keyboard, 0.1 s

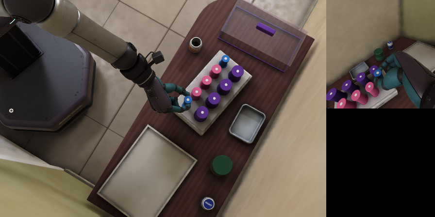R 73 1310 255, 77 64 6, 8 0 -100, 9, tips 15 29 124, 15 62 125, 7 45 63, -10 42 56, -22 42 51. Base. Camera 1463, 0 98 17, 100 0 0

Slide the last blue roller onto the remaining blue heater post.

> f9 x9
